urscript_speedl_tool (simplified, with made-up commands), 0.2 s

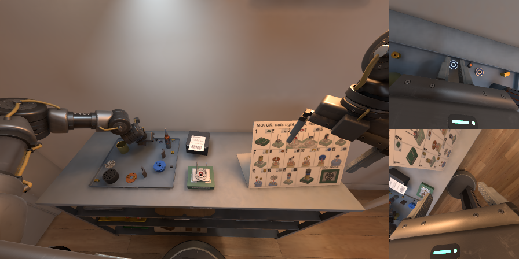R 299 249 195, 0 100 0, 70 0 -71, 110. L -273 561 529, -1 80 60, 100 0 1, 20. Base. Camera 588, 0 68 74, 100 0 0

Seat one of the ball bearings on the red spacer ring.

right: speedl(in_tool([0.000, 0.000, 0.000, 0.00, 0.00, 0.00]), a=5)
right: rq_move(0)
left: speedl(in_tool([0.069, 0.010, -0.099, -0.04, 0.00, 0.05]), a=5)
left: rq_move(255)
set_base([0.000, 0.000, 0.00])
